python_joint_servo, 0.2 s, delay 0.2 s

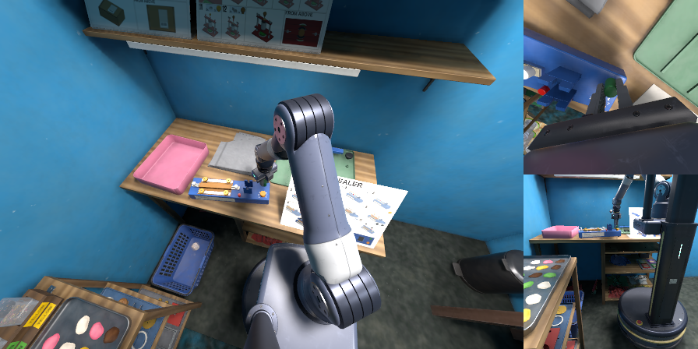R joints -34 56 86 0 38 165, 449 268 871, 0 0 -100, 76 -65 0, 22. Torso joints 591. Base. Head 14 56. Camera 11 173 1605, 54 13 -83, 24 -97 0
arm.servo_j([-0.602, 0.971, 1.498, 0.000, 0.667, 2.876])
arm.gripper.move(0.022)
torso.move(0.591)
base.move(0.000, 0.000, 0.000)
head.move(0.245, 0.977)

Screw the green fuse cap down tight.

arm.servo_j([-0.602, 0.965, 1.503, -0.002, 0.664, 1.928])
arm.gripper.move(0.037)
